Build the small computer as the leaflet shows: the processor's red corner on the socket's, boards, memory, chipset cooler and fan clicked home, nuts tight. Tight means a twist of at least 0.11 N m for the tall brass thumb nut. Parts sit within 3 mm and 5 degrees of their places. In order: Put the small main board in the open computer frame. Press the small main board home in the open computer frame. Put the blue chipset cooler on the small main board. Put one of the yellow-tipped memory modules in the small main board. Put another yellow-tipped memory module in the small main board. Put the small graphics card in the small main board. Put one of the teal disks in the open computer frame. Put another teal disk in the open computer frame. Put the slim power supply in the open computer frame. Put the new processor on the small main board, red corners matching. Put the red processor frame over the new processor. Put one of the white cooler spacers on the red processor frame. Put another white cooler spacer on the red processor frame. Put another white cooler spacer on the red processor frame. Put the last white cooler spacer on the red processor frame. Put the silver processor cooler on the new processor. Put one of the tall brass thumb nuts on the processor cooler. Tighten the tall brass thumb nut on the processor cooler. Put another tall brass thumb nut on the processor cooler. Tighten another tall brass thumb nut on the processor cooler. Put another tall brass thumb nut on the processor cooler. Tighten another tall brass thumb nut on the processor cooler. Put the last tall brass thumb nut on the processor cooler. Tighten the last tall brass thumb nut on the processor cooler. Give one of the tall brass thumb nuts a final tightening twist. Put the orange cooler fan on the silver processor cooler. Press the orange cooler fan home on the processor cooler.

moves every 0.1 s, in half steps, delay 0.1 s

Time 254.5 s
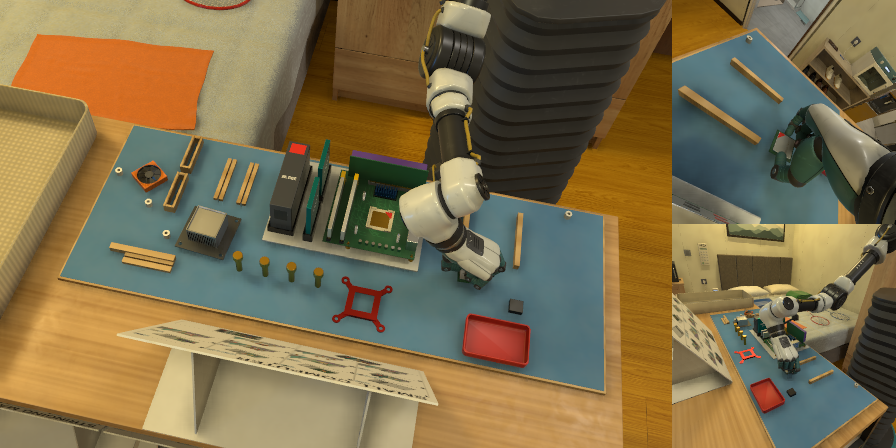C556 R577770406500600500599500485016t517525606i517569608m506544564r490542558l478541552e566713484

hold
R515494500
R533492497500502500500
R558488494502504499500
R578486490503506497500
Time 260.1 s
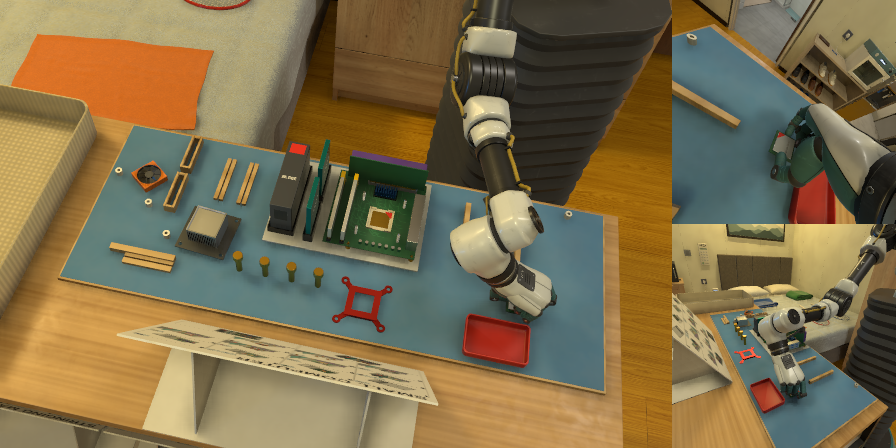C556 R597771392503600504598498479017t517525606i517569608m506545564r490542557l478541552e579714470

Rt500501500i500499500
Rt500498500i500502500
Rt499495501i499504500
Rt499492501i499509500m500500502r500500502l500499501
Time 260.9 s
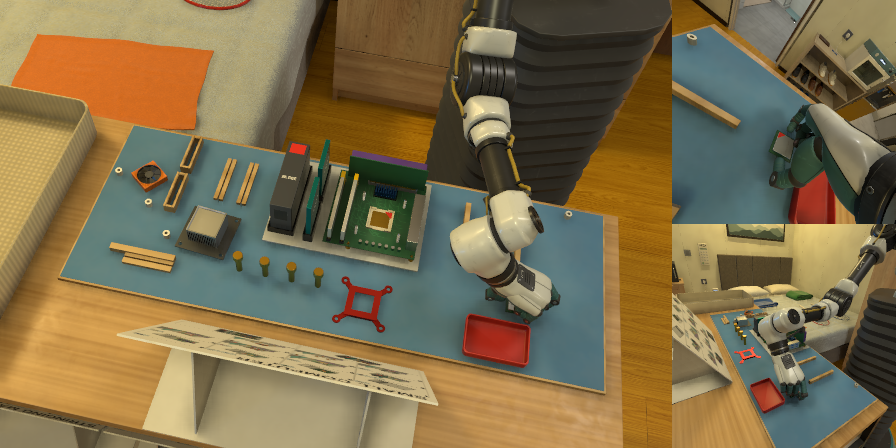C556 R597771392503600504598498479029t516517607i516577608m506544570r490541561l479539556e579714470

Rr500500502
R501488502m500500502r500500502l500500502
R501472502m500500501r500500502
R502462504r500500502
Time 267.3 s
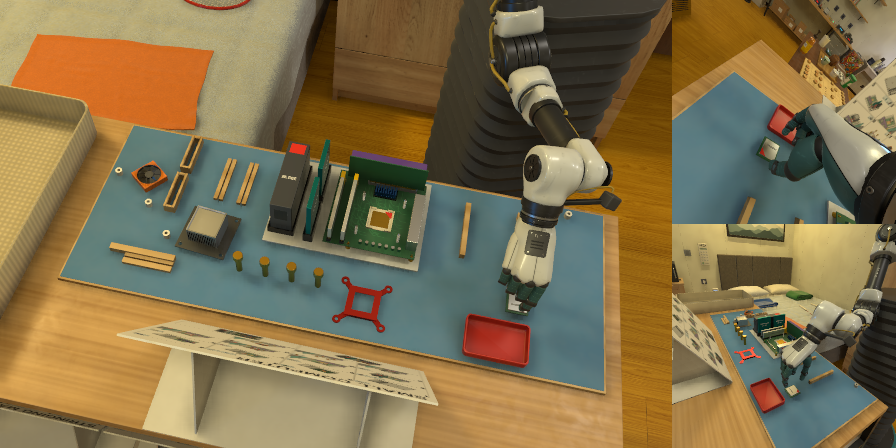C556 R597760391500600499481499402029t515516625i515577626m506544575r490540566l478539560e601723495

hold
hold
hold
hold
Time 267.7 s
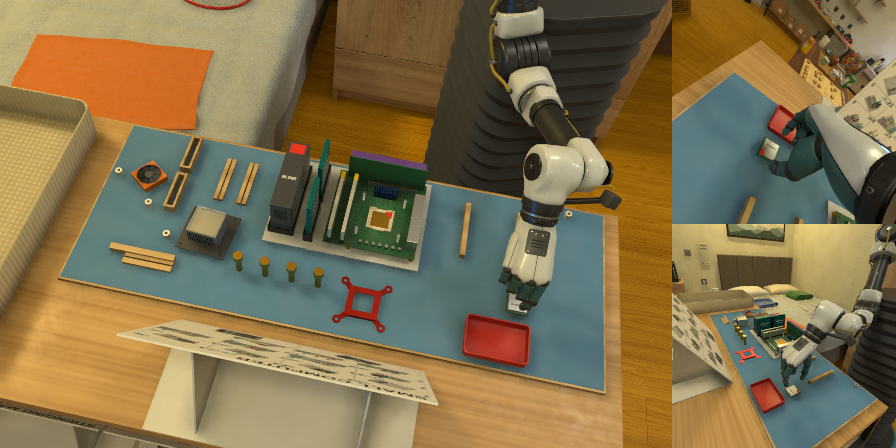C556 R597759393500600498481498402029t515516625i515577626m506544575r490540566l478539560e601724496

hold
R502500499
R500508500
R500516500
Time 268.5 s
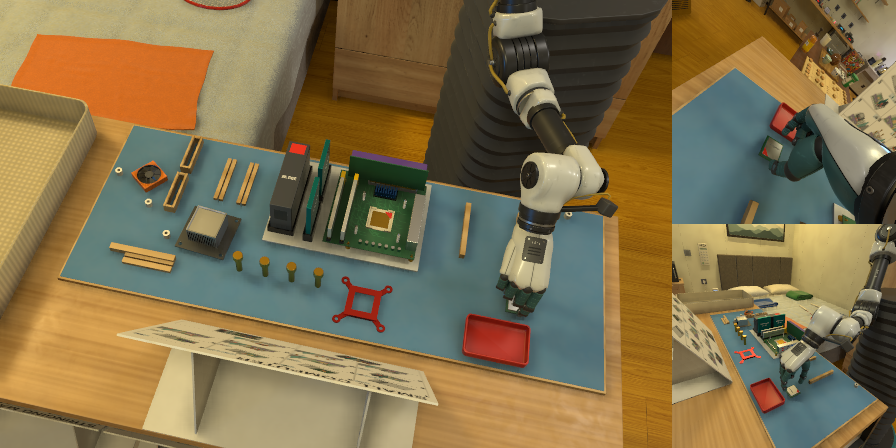C556 R597763392500600498481498402029t515516625i515577626m506544575r490540566l478539560e600724496

hold
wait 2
R504512505498500501500
R505528507
R505530507
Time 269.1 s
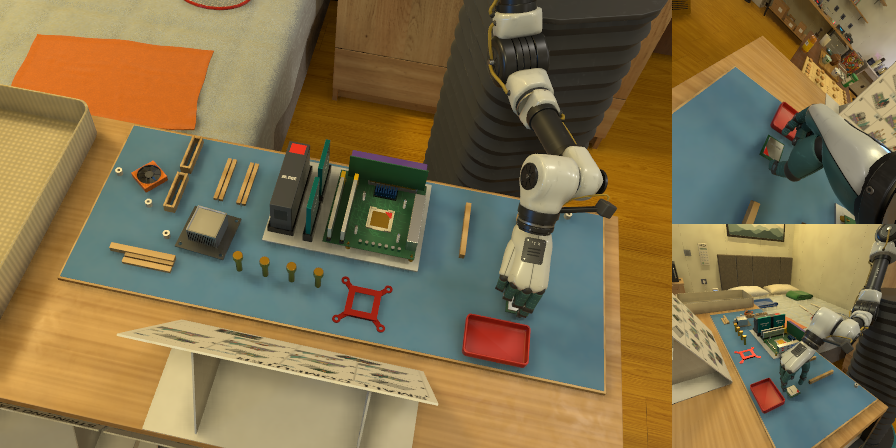C556 R597766392499600498481498402029t515516625i515577626m506544575r490540566l478539560e601724497

R503518503
R503512501
R501508502
hold
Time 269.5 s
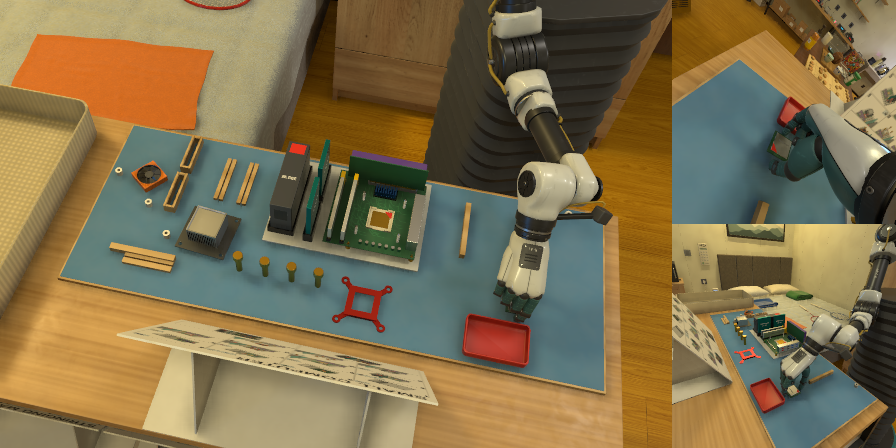C556 R597770392499600498481498402029t515516625i515577626m506544575r490540566l478539560e600724497

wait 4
Rt500507500i500494500
hold
Rt500507500i500494500
Rt500502499i500497499
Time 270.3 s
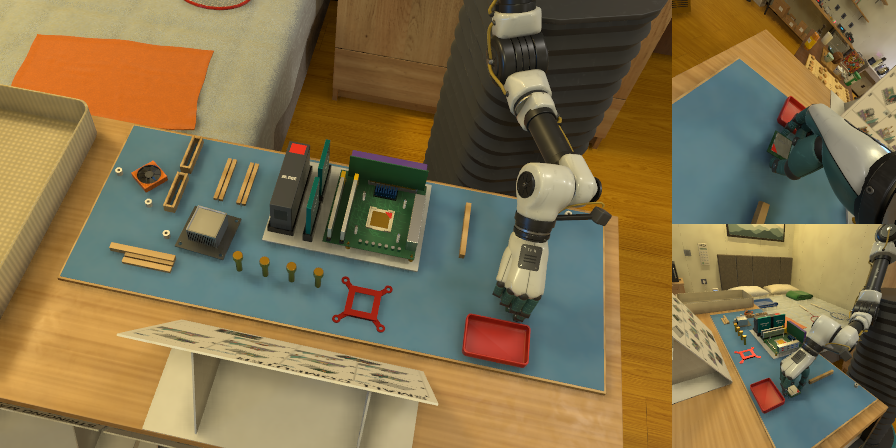C556 R597770392499600498481498402023t515521625i515574626m506544575r490540566l478539560e600724497

Rt500504499i500495499m500500498r500500498l501500499
Rm500500497r500500497l501501498
Rm500500497
Rm500500498l500500498
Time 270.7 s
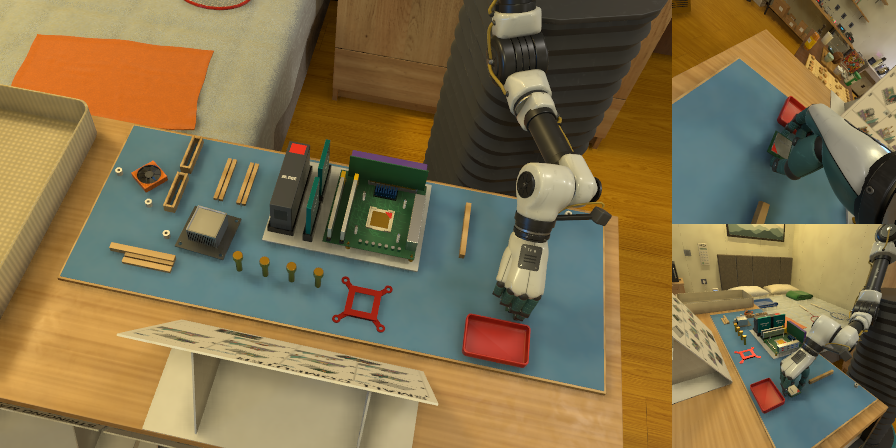C556 R597770392499600498481498402022t515521625i515572626m506544572r490540564l479539558e600724497

R503494501
R503492501
R503484501
R502476504
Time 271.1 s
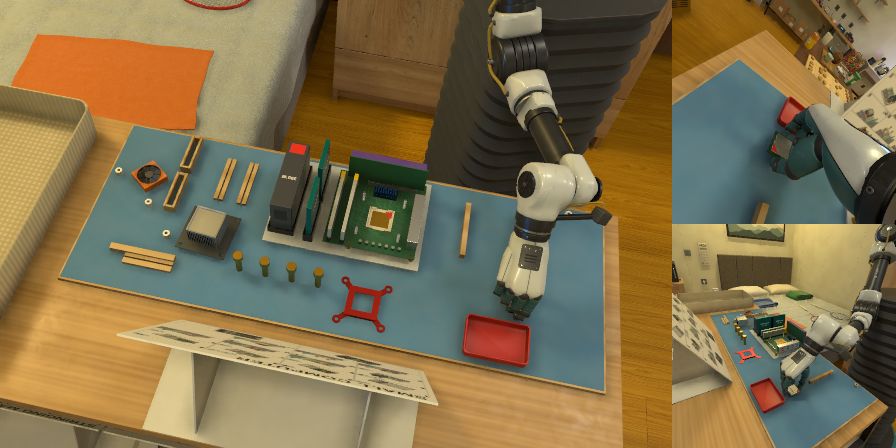C556 R597768392499600498481498402022t515521625i515572626m506544571r490540563l479539557e600724497

R502476504
hold
hold
hold
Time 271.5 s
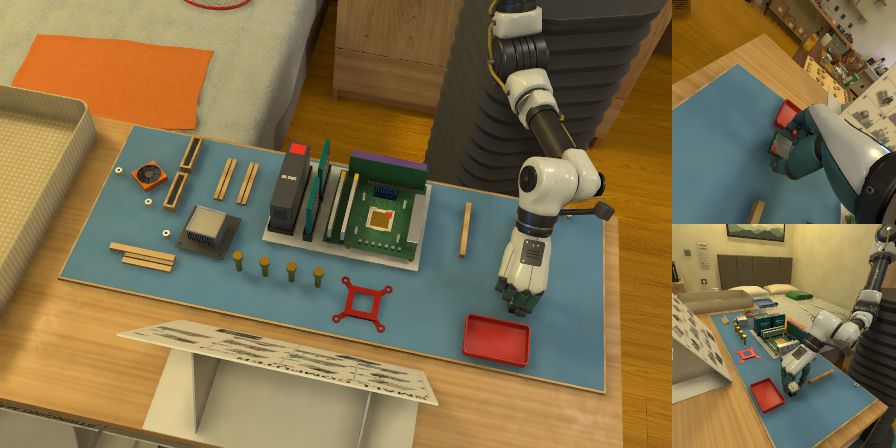C556 R597766392499600498481498402022t515521625i515572626m506544571r490540563l479539557e601724497

R490480508
R477466518
R455460534
R437462547502500499500
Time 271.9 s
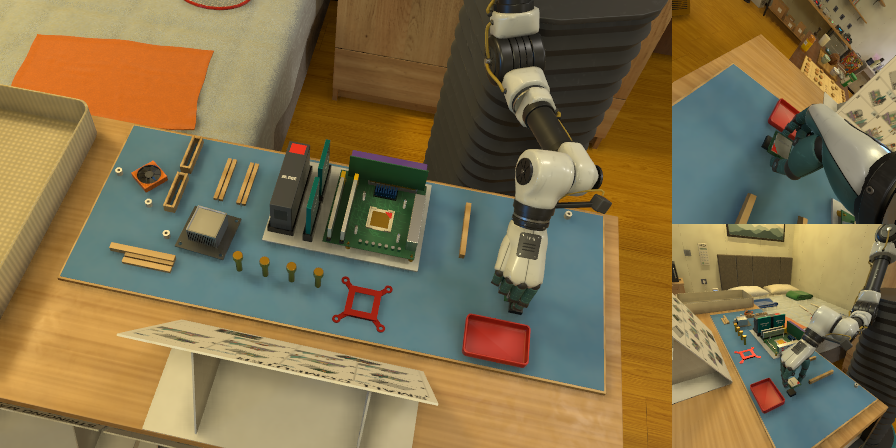C556 R593761395499600497481497402022t515521625i515572626m506544571r490540563l479539557e597726500

R422466558
R417472560
R414478564501500497500
R414482564
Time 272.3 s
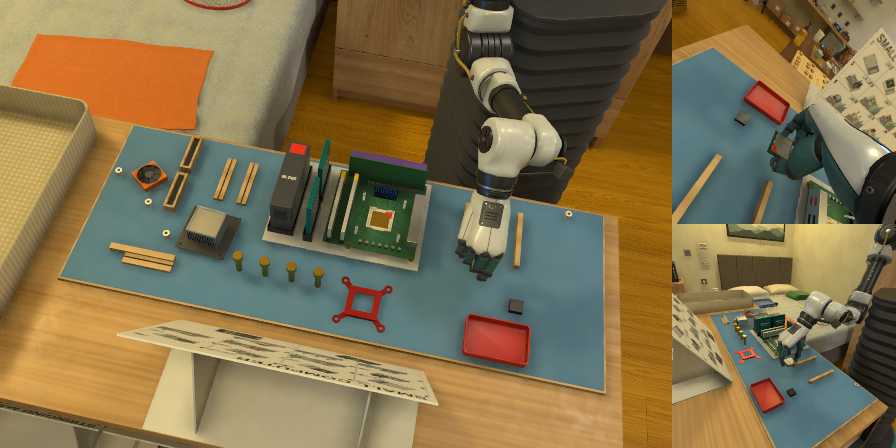C556 R575756407500600498481498402022t515521625i515572626m506544571r490540563l479539557e581730509

R412486564
R412490564502502499500
R412494564
R412500564502500499500
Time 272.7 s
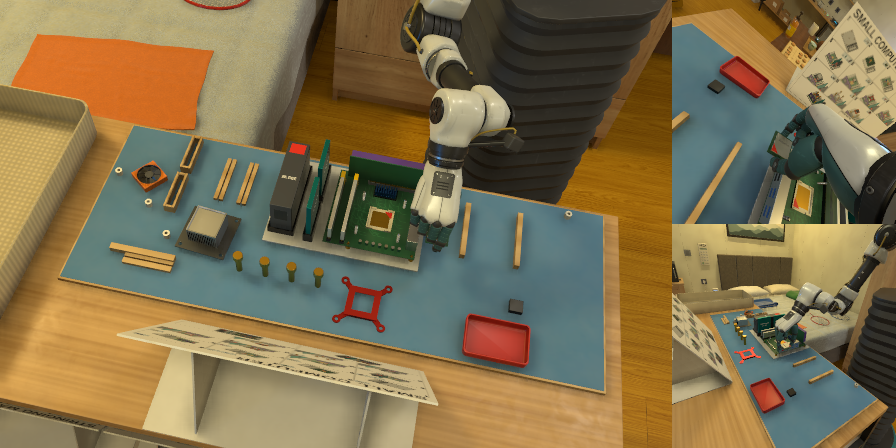C556 R557754420501600499480499402022t515521625i515572626m506544571r490540563l479539557e555727522

R416512563
R420522559502500499500
R442528543
R465530525
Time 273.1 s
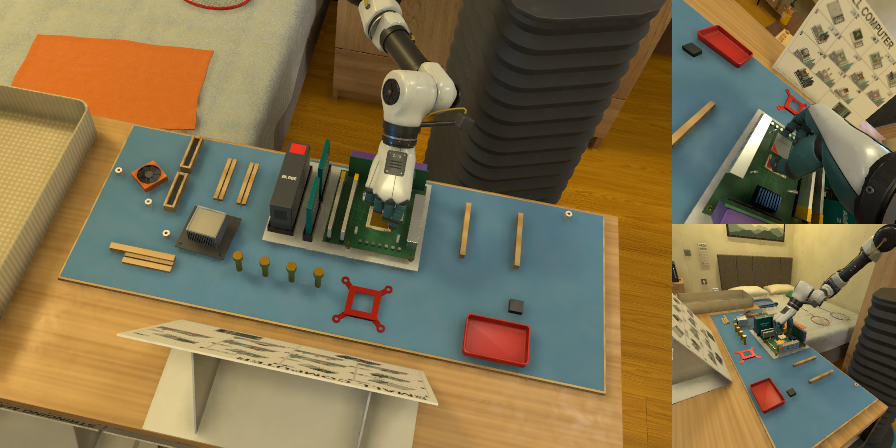C556 R540760432502600500480500402022t515521625i515572626m506544571r490540563l479539557e530712535

R485526511
R497516503500500500500
hold
hold
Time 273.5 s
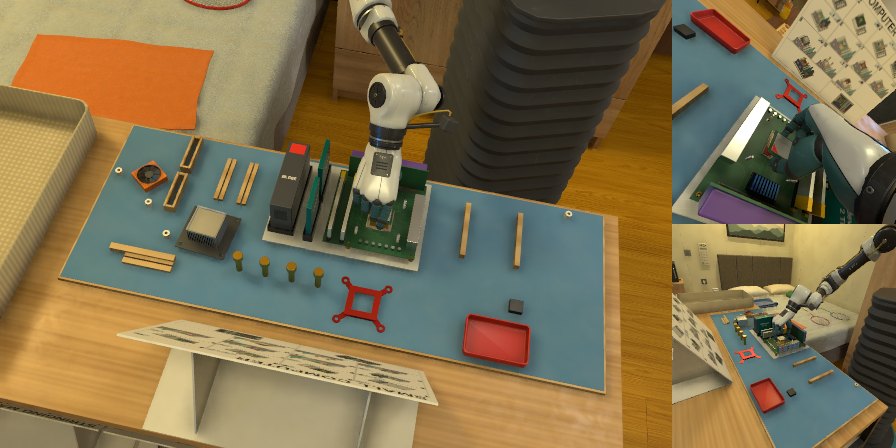C556 R538763433502600500480500402022t515521625i515572626m506544571r490540563l479539557e529711537

hold
hold
hold
R502498499
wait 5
R504498498
hold
hold
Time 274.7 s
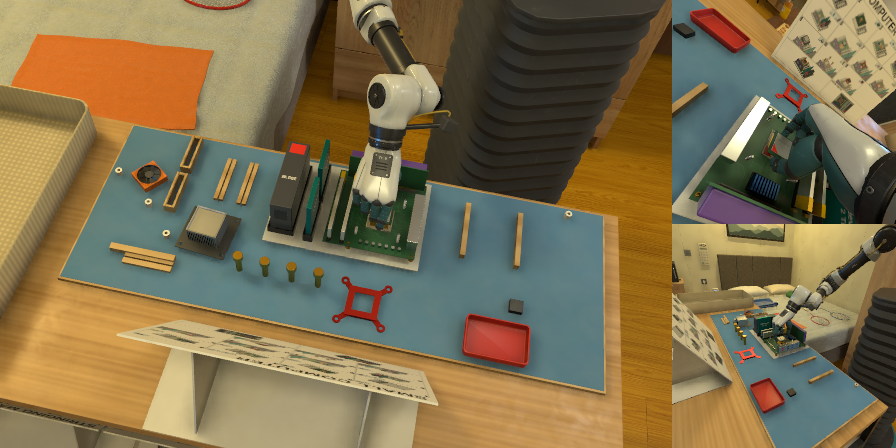C556 R538763433502600499480500402022t515521625i515572626m506544571r490540563l479539557e530712537

R502496499
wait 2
R502500499
R499502498500502500500
R497504497
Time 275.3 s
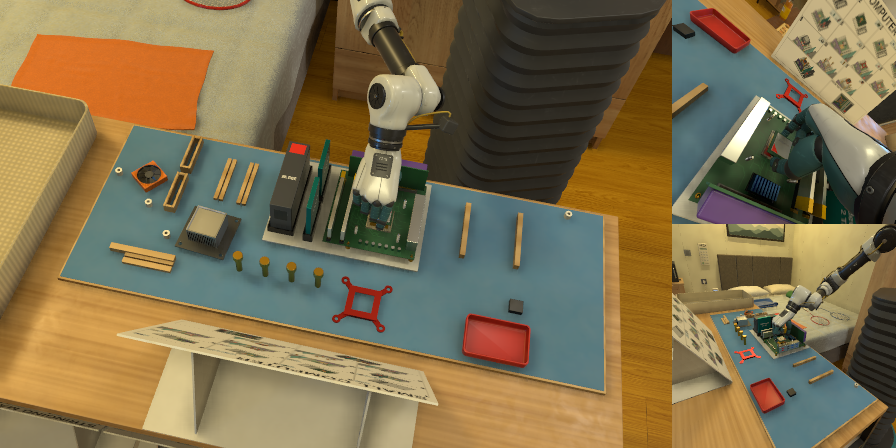C556 R538764433502600499480500402022t515521625i515572626m506544571r490540563l479539557e530712537

R499506498
R502506499
R503506501
R502506499
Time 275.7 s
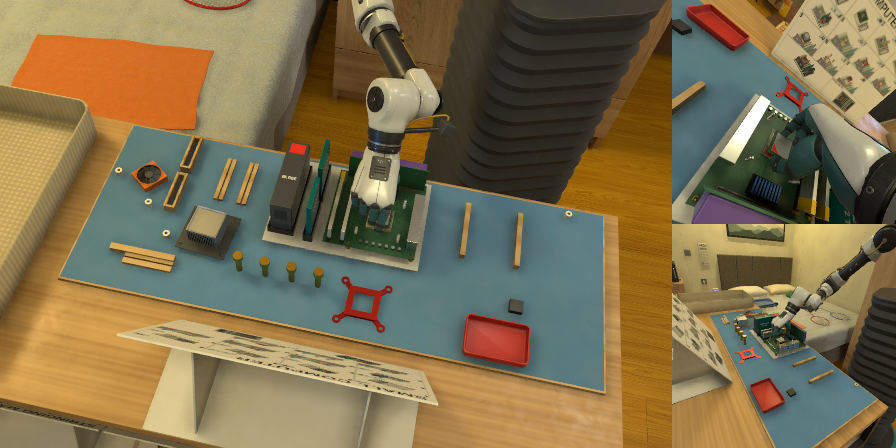C556 R538765433502600499479500402022t515521625i515572625m506544571r490540563l479539557e531713537

R502498499
hold
R502498499
hold
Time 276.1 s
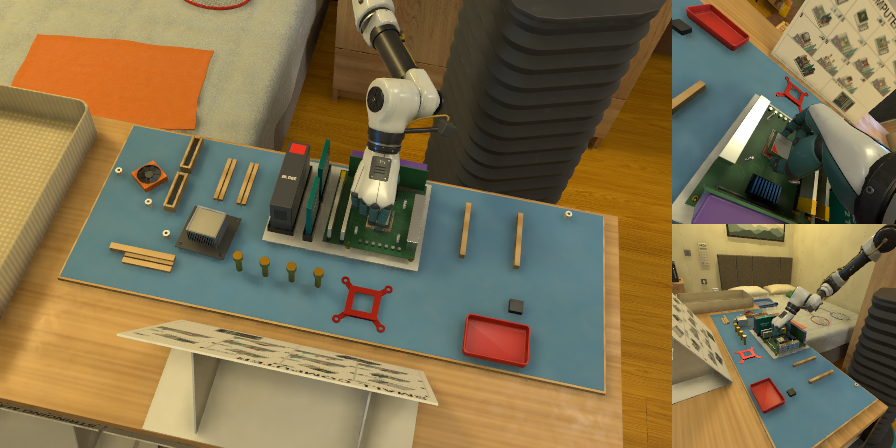C556 R538765433502600499479500402022t515521625i515572625m506544571r490540563l479539557e531713537

hold
hold
R503498501
R502498504
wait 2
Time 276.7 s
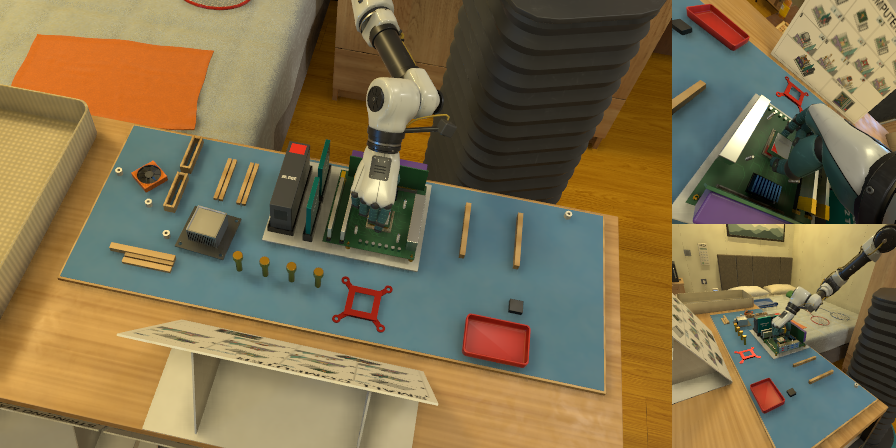C556 R538765433502600499480500402022t515521625i515573626m506544571r490540563l479539557e530712537

hold
R503498501
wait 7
Rt500502500i501498500
Rt500501500i500499500
Rt500498500i500502500
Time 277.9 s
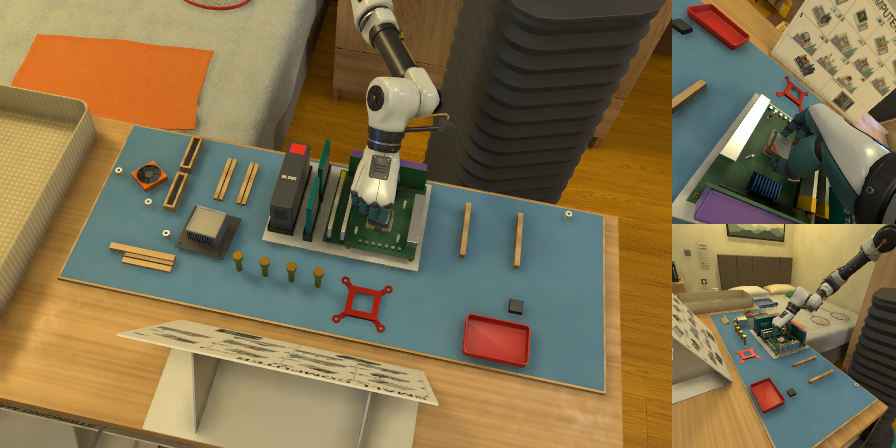C556 R538765433502600499479500402023t515521625i515573626m506544571r490540563l479539557e530712537

Rt500496500i500504500
Ri500504500
hold
hold
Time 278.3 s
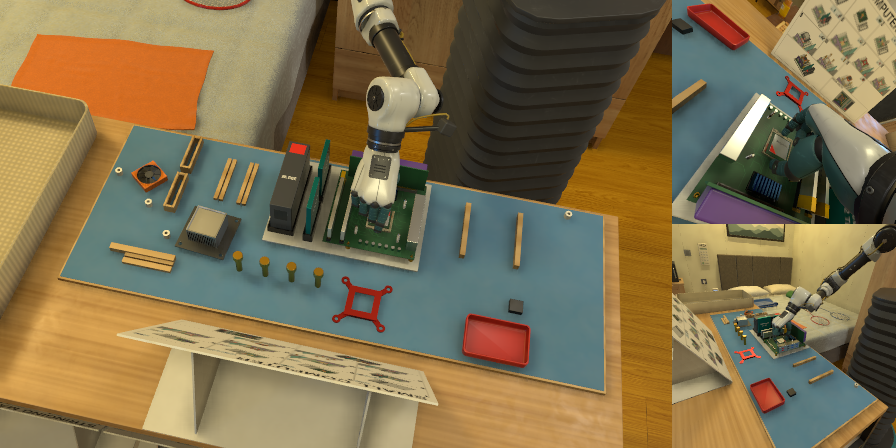C556 R538765433502600499479500402028t515517625i515577626m506544571r490540563l479539557e530712537

hold
Ri499502500
hold
R502488499i500502500
R502474499
R502456499i500499500m500500501r500500501l500500501
R502446499i500498500m500500502r500500502l500500502
